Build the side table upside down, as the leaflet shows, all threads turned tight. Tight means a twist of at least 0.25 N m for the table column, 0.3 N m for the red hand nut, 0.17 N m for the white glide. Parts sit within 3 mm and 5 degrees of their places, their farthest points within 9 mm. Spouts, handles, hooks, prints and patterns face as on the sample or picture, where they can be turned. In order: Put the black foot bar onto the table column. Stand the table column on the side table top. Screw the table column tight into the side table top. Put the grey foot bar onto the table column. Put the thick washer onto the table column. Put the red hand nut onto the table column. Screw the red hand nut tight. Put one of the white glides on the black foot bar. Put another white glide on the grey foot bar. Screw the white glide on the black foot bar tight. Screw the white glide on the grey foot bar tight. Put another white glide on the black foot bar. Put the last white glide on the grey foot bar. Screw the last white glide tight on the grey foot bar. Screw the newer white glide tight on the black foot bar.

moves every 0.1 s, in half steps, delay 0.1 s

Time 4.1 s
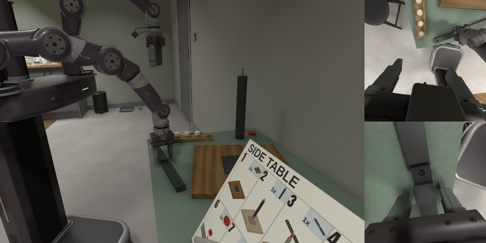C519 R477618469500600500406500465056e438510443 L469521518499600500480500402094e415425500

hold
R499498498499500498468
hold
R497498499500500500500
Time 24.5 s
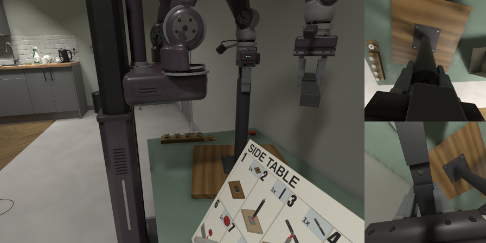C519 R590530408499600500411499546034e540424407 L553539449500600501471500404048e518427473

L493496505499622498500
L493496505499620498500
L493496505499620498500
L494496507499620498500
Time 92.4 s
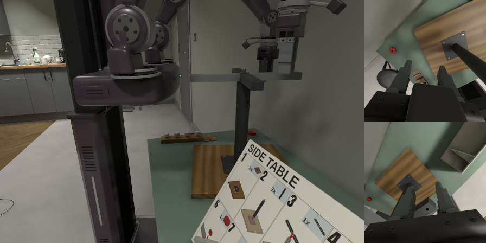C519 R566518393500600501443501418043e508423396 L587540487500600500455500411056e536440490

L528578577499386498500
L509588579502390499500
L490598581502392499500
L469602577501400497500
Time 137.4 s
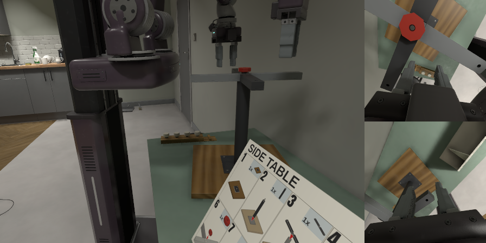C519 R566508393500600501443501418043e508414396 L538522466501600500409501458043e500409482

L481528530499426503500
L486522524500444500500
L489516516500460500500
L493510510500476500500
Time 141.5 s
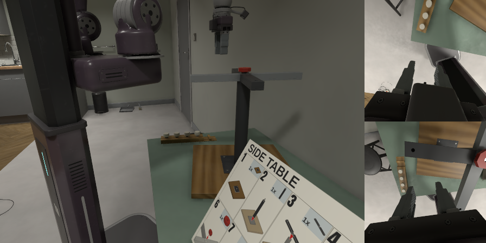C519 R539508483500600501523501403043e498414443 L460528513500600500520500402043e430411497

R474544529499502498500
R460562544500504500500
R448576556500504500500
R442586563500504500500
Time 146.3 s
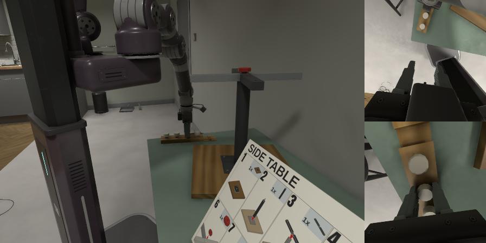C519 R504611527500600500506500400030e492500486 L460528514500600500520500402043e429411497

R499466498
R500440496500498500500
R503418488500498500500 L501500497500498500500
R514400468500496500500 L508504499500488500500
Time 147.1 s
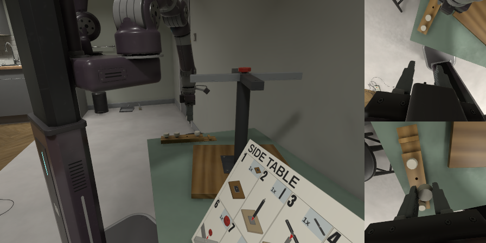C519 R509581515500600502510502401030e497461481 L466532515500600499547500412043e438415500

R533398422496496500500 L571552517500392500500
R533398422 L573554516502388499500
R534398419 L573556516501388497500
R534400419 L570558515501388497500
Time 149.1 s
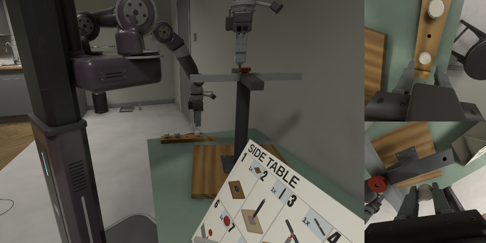C519 R545513417500600501473501404030e495409415 L517598527500600500493500600043e478485512

R508500455497510499500
R505500472
R502498484
R499498494500502500500
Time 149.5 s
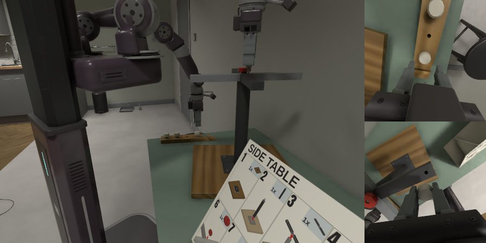C519 R547513409500600501467501405030e496409413 L517598527500600500493500600043e478485512

hold
R497498499
hold
hold
hold
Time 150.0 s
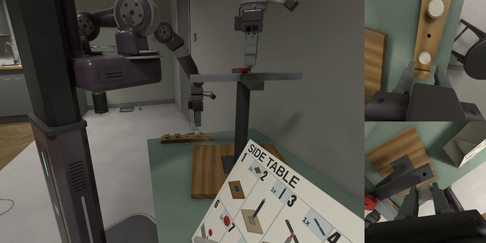C519 R547513408500600501467501406030e497409412 L517598527500600500494500600043e478485512

R496498502
R495498502
hold
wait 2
L497508499
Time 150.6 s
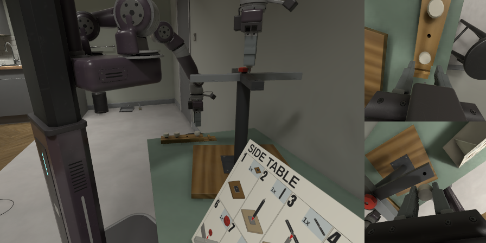C519 R547513408500600501467501406030e497409412 L517598527500600500494500600043e478485512

L495522498497500499500
L495540498
L497552499
L497548499
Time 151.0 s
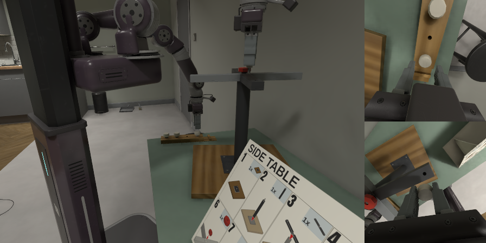C519 R547513408500600501467501406030e496409412 L516605527500600499493501600043e477494512

L497536499
L497522499
L498510501
L497504499
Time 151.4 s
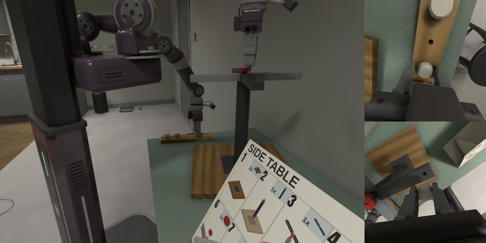C519 R547513408500600501467501406030e496409412 L516612527500600499494501600043e476500512

hold
hold
L498498501500500500483
hold
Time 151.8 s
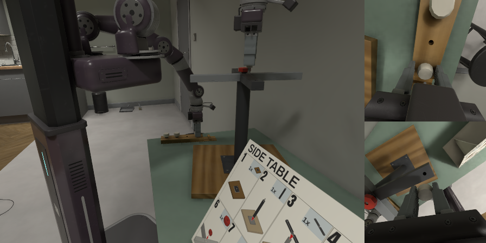C519 R547513408500600501467501406030e497409412 L516612526500600499494501600043e476500512

hold
hold
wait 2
R497508499 L498484501
R496516500497500499500 L498466501502500499500
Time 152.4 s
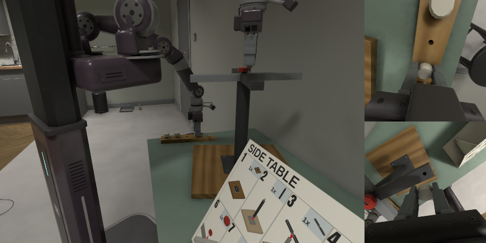C519 R547513408500600501467501406030e497409412 L516612527500600499494501600031e476499512

R496514500 L499438498
R496510500 L498412490501502502500
L496394471499506503500
L493388450499510503500
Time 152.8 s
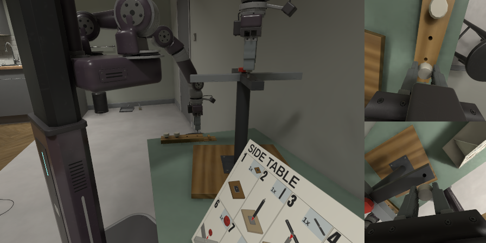C519 R547517408500600499466499406030e498410412 L516598525501600501495499600031e478480510

L491390434499512503500
L489394426498514501500
L490394423498516501500
L489396422499518503500
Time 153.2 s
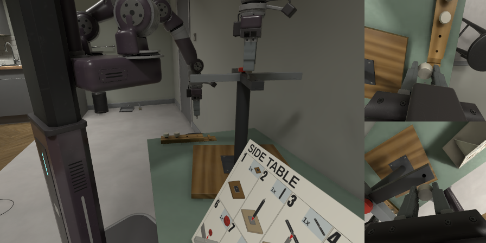C519 R547517408500600499466499406030e498410412 L515575511501600501504499600031e476457500

L489398420499518503500
L490398419498520501500
L490396419498520501500
L490396417499520503500
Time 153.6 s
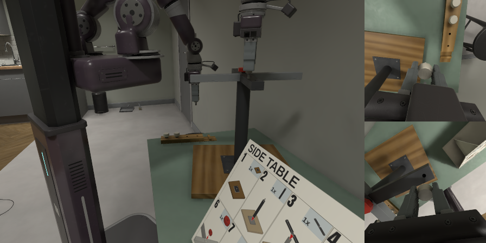C519 R547517408500600499467499406030e498410412 L513553494501600501518499598031e469439489

L488400418499520503500
L490398417498520501500
L489398415498522501500
L488402413499522503500
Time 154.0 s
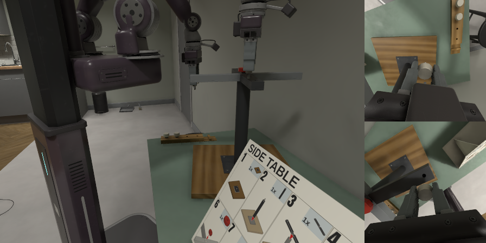C519 R547517408500600499467499406030e498410412 L511532478501600501532499595031e459425479

L489410415499522503500
L490422419498520501500
L490442428498518501500
L493466440498516501500
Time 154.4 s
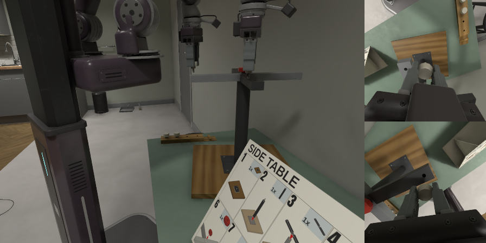C519 R547517408500600499467500406030e498410412 L509515460501600501546499589031e452419473

L495498463498510501500
L498522486
L498524496
L497512499
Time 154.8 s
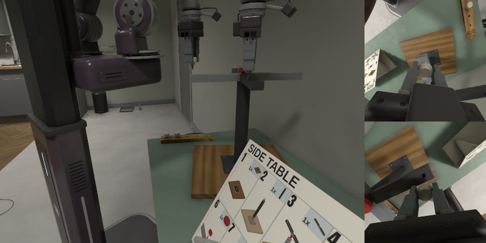C519 R547517408500600499467500406030e498410412 L508516454500600500551500586031e453420470

L498504501
hold
hold
hold
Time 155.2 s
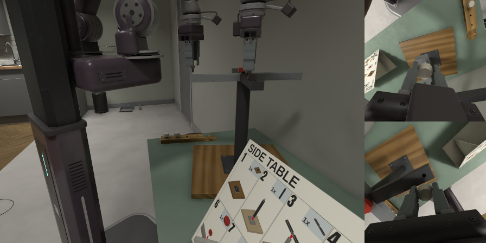C519 R547517408500600499467500406030e498410412 L508517454500600500551500586031e454421470

R500498500 L497500499
R504498498 L499500498
R507498497 L503498497
R509498496 L503498497
R509498496 L502498495
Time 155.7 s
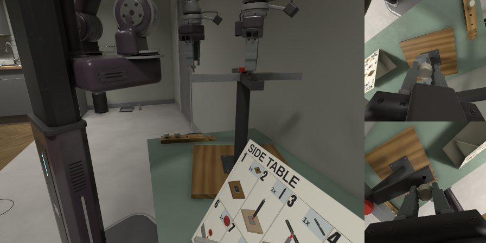C519 R549517407500600499466500406030e500411412 L509517453500600500551500586031e454421470

R509498496 L502498495
R509498496 L503498497
R509498496 L503498497
R507498497 L503498497
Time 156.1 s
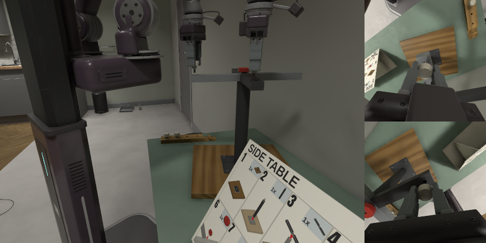C519 R551517406500600499467500406030e502411412 L510517452500600500551500586031e455422469

R504500498 L501502497
R502500499 L499504498
R500504500 L498506501
R498506501 L498508501
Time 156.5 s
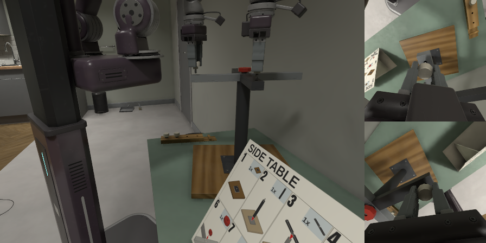C519 R552517406500600499467500406030e503412411 L511518451500600500551500586031e456422469

R498508501 L498510501
R497508499 L498510501
R496508500 L496510502
R496510502 L496512502
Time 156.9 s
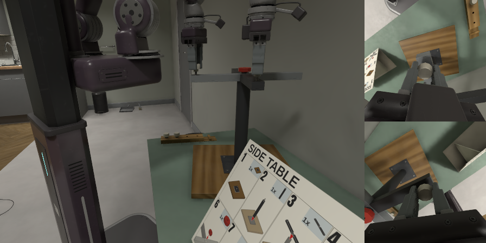C519 R552520405500600499466500406030e504413411 L511520451500600500551500586031e457423468

R496510502 L496510502
R498508501 L498510501
R498504501
hold
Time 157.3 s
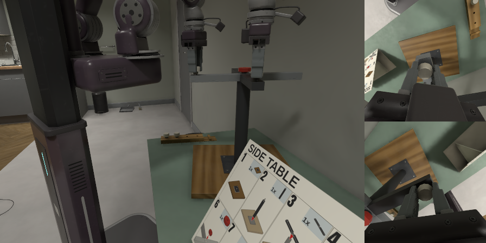C519 R552521406501600500467500406030e505413411 L511522451500600500551500586031e457424468

hold
R498502501500550500500 L498504501500550500500
R498500501500600500500 L498504501502600499500
R498500501500620500500 L498502501502622499500
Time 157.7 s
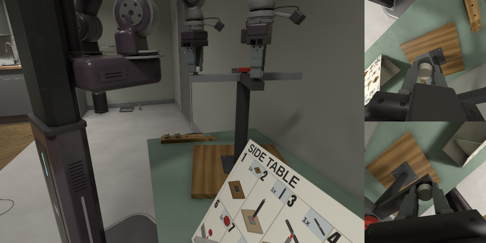C519 R552521406500600500436500423030e505414411 L511522451500600500577500563031e457424468

R498500501500620500500 L498502501502622499500
R498500501498624501500 L498502501502624499500
R496500502498624501500 L498502501501624497500
R496500502497622499500 L498502501501622497500
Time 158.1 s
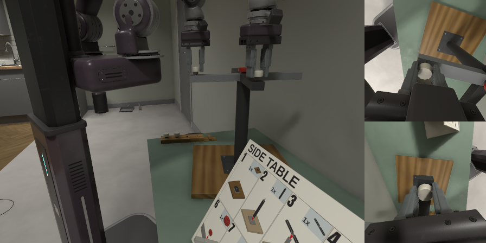C519 R552521406500600500400500501030e505414411 L511522451500600500598500479031e458424468

R496500502498622501500 L498502501501620497500
R496500502498622501500 L498502501500622500500
R498500501498624501500 L497502499500624500500
R498500501498622501500 L497502499499622498500
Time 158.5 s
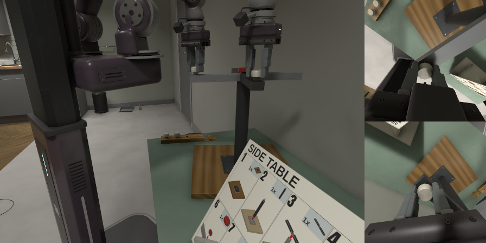C519 R552521406500600500438500578030e505414411 L511522451500600500546500411031e458425468

R498500501497622499500 L497502499500622500500
R496500502497620499500 L497502499501622497500
R496500502498624501500 L497502499501624497500
R498500501498624501500 L497502499500622500500
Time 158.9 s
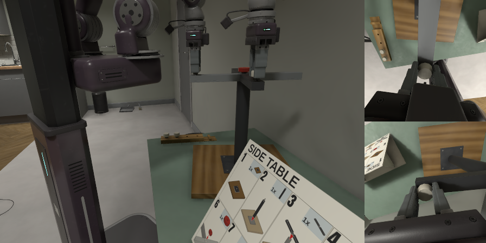C519 R552521406500600500522500597030e505413411 L511522451500600500459500409031e458424468

R498500501497622499500 L496502500500622500500
R498500501497622499500 L496502500502622499500
R498500501498622501500 L496502500502624499500
R498500501498622501500 L496502502502622499500
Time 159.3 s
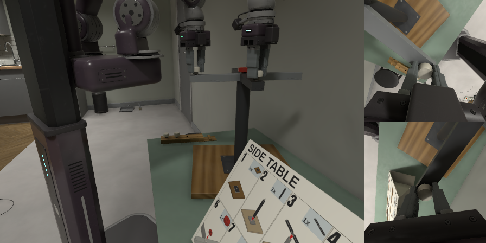C519 R552522406501600500584499554030e505413411 L511522451500600500407500463031e458425468

R498500501498624501500 L496502502502624499500
R498500501498624501500 L496502502501624497500
R498500501498622501500 L496502502501622497500
R498500501498620501500 L496502502501622497500
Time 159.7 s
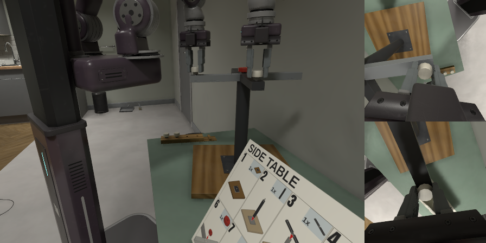C519 R552522406501600500591499458030e505413411 L511522451499600500420499559031e458425468

R497500499498622501500 L496502502501622497500
R497500499498624501500 L497502503499622498500
R497500499498616501500 L497502503499616498500
R498500501498572501500 L496502502499574498500
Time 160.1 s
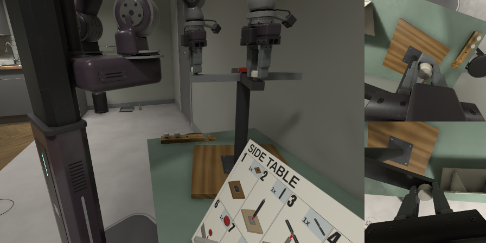C519 R552522406501600500526500403030e505414411 L511522451500600500493500600031e457424468

R498500501498528501510 L498502501500528500510
R498500501499504503509 L498502501500506500509
hold
R498496501500500500500
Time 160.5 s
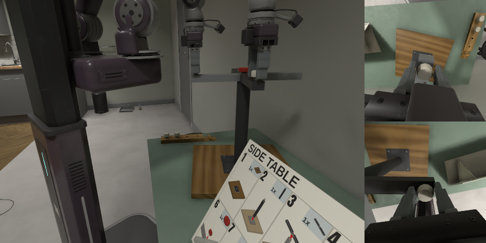C519 R552522406500600500514500401039e506414411 L511523451500600500506500600040e458425468

R496496500499492498500 L496498500499490498500
R496498500500450500500 L496496500500450500500
R496498502500406500500 L498496501500406500500
R498498501502384499500 L500498500500384500500
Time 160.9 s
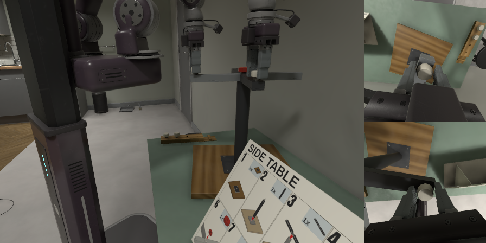C519 R552522406500600500537500407039e505414411 L510522451500600500482500598040e457424468

R497496499502380499500 L500498500498380501500
R497496499500378500500 L498498501498378501500
R496498502500378500500 L498498501500378500500
R496498502501378502500 L498500501500380500500
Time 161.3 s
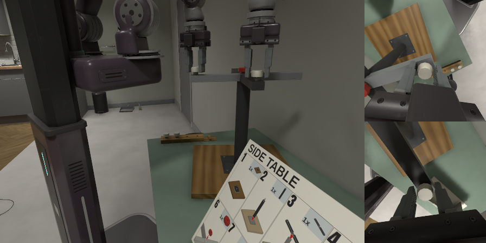C519 R552522406501600499598499481039e505413411 L511522451500600500408500538040e457425468

R498498501501380502500 L497500499500380500500
R498498501502380499500 L498498501500378500500
R498500501502378499500 L496498502500378500500
R497498499500378500500 L496498502498378501500
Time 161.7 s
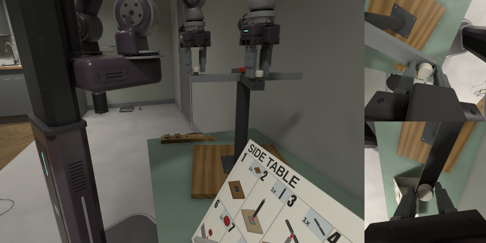C519 R552522406501600500577500564039e505413411 L511522451500600501412500452040e457425468

R497498499500378500500 L497498499498378501500
R498498501501380502500 L498498501500380500500
R496498502501378502500 L498500501500378500500
R496498502500378500500 L498500501498380501500
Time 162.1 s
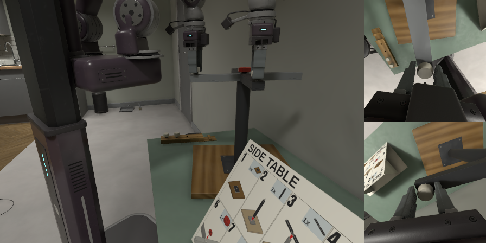C519 R552522406500600500498500600039e505413411 L511522451500600501482501402040e458425468

R498498501502380499500 L497498499498380501500
R498498501500380500500 L496498500500380500500
R497498499500380500500 L498498501500380500500
R496498500500378500500 L498498501500378500500
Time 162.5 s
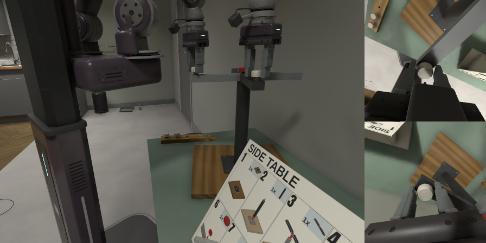C519 R552522406500600500428501570039e505413411 L511522451500600501556501417040e458425468

R498498501500388500500 L498498501500386500500
R498498501500430500500 L498498501499430498500
R498498501500472500500 L498500501499474498500
hold
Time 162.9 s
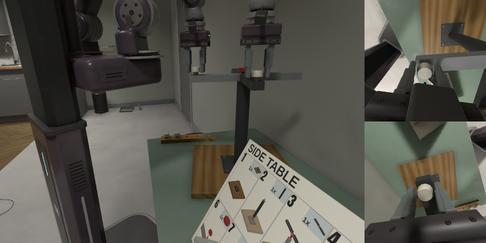C519 R552522406500600499401500511039e505413411 L511522451500600500595500469040e457425468

L496498500
R497498499500502500488 L496498500500500500488
hold
R496498502 L498498501
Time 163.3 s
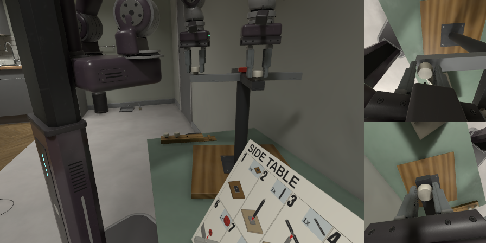C519 R552522405500600499401500512031e505413411 L511522451500600500595500469031e457425468

hold
R496498502500508500500 L498498501500508500500
R498498501500550500500 L496498502500550500500
R498500501500594500500 L496498502500594500500
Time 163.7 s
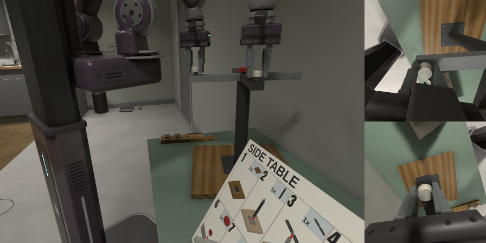C519 R552521406500600500404500527031e505413411 L511522451500600500589500455031e457425468

R498500501499616498500 L496498502500616500500
R498498501499622498500 L496498502502622499500
R498498501498622501500 L498498501502622499500
R498498501498622501500 L498498501500622500500
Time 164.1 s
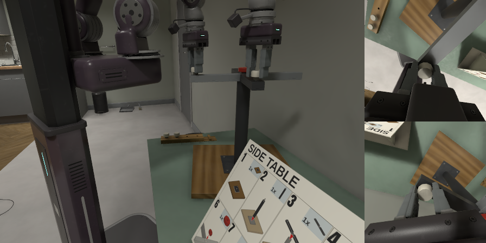C519 R552522406500600500458500591031e505413411 L511522451500600500523500403031e457425468

R498500501497620499500 L498498501500622500500
R497500499497620499500 L497498499502620499500
R497498499497620499500 L497498499501620497500
R497498499497622499500 L498498501501622497500
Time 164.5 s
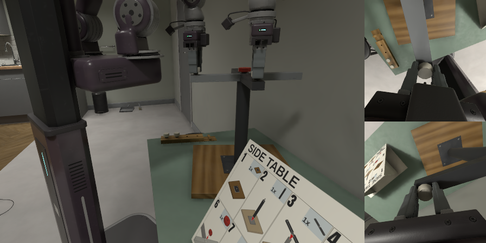C519 R552522406500600500544500590031e505413411 L511523451500600500439500421031e457425468

R497498499497622499500 L498498501502622499500
R497500499498620501500 L497498499502620499500
R497498499498622501500 L496498500501620497500
R496498500498622501500 L496498502501620497500
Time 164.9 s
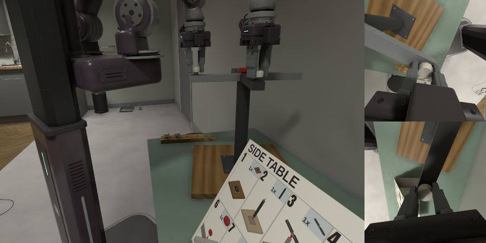C519 R552522406500600500597500522031e505413411 L511523451499600500400499497031e458425468

R496498500498622501500 L496498502501622497500
R496498500498620501500 L496498500501620497500
R496498500498620501500 L496498500501620497500
R496498500498622501500 L496498500499622498500
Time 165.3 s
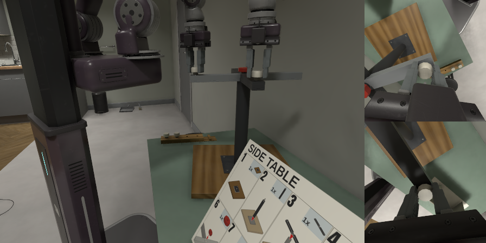C519 R552522406500600500578500437031e505413411 L511523451500600500435499576031e457425468

R496498500498620501500 L496498500500620500500
R496498500498614501500 L496498500500614500500
R497498499498572501500 L496498500499572498500
R498498501498528501510 L496498500499528498510
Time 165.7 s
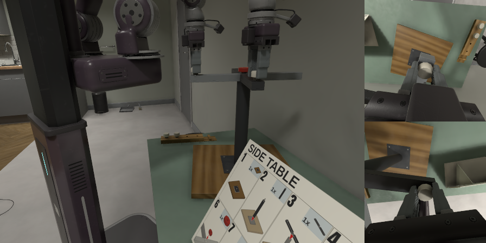C519 R552522406500600500515500401031e505413411 L511523451500600500504500600031e458425468

R498498501500504500509 L496498502500504500508
L496498502
hold
R497498499498492501500 L497500499500492500500
